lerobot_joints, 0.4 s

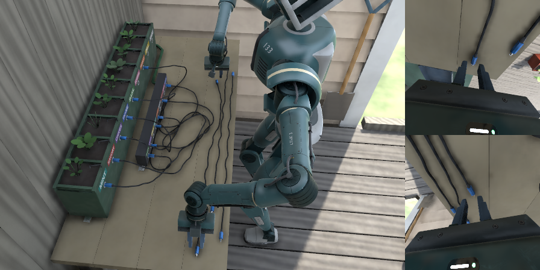R joints 89 52 -124 128 -116 81 -10, 308 -265 870, 0 -31 -95, 100 5 -1, 23. L joints 89 94 -120 105 -118 66 -67, 301 566 864, 0 31 -95, -100 -2 0, 26. Torso joints 448. Base. Camera 214 1028 1961, 8 -64 -76, -99 -12 -1
{"right_j1.pos": 89.1, "right_j2.pos": 51.6, "right_j3.pos": -124.4, "right_j4.pos": 128.3, "right_j5.pos": -116.4, "right_j6.pos": 81.3, "right_j7.pos": -9.7, "right_grip.pos": 21, "left_j1.pos": 88.9, "left_j2.pos": 94.0, "left_j3.pos": -119.9, "left_j4.pos": 104.5, "left_j5.pos": -117.9, "left_j6.pos": 65.7, "left_j7.pos": -66.9, "left_grip.pos": 23, "t1.pos": 448.5, "forward.pos": 0.0, "left.pos": 0.0, "turn_left.pos": 0.0}

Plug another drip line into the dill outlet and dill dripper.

{"right_j1.pos": 85.7, "right_j2.pos": 49.4, "right_j3.pos": -126.6, "right_j4.pos": 127.9, "right_j5.pos": -123.8, "right_j6.pos": 79.2, "right_j7.pos": -15.4, "right_grip.pos": 21, "left_j1.pos": 85.7, "left_j2.pos": 91.3, "left_j3.pos": -122.2, "left_j4.pos": 102.1, "left_j5.pos": -119.1, "left_j6.pos": 60.5, "left_j7.pos": -64.3, "left_grip.pos": 23, "t1.pos": 448.6, "forward.pos": -0.2, "left.pos": 0.0, "turn_left.pos": 0.0}
